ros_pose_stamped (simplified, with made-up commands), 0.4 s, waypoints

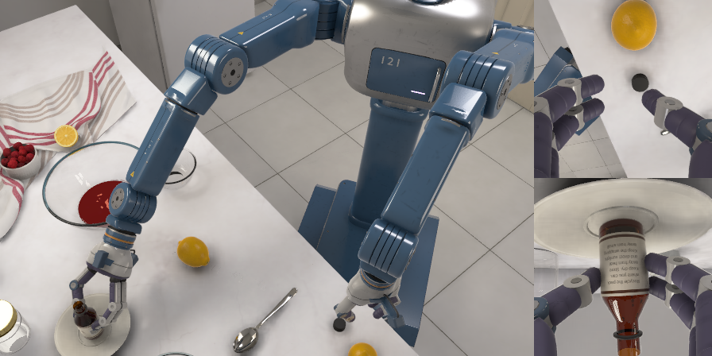R 833 -452 957, 82 -8 -57, 11 99 2, 34, tips 0 -25 145, 12 25 146, -12 27 147. L 665 46 1000, -4 -3 -100, 63 -77 0, 33, tips 0 25 145, 12 -24 147, -12 -24 147. Camera 1126 28 1887, -61 -23 -76, -34 94 0
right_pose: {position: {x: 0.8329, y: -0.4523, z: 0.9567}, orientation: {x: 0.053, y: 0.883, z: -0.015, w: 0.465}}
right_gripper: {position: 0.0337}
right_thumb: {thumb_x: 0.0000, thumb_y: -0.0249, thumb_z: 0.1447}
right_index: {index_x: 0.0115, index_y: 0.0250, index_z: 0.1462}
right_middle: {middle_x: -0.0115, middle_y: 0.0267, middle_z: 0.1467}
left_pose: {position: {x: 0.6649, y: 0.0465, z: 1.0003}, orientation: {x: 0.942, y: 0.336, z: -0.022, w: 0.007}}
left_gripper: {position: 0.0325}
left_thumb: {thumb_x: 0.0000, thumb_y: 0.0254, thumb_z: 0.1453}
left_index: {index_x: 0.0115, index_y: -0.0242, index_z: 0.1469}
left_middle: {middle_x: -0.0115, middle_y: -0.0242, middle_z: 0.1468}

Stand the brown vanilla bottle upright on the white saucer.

right_pose: {position: {x: 0.8331, y: -0.4520, z: 0.9571}, orientation: {x: 0.053, y: 0.883, z: -0.014, w: 0.465}}
right_gripper: {position: 0.0484}
right_thumb: {thumb_x: 0.0000, thumb_y: -0.0346, thumb_z: 0.1449}
right_index: {index_x: 0.0115, index_y: 0.0345, index_z: 0.1464}
right_middle: {middle_x: -0.0115, middle_y: 0.0362, middle_z: 0.1465}
left_pose: {position: {x: 0.6648, y: 0.0467, z: 1.0004}, orientation: {x: 0.942, y: 0.336, z: -0.023, w: 0.007}}
left_gripper: {position: 0.0323}
left_thumb: {thumb_x: 0.0000, thumb_y: 0.0255, thumb_z: 0.1455}
left_index: {index_x: 0.0115, index_y: -0.0242, index_z: 0.1471}
left_middle: {middle_x: -0.0115, middle_y: -0.0249, middle_z: 0.1462}
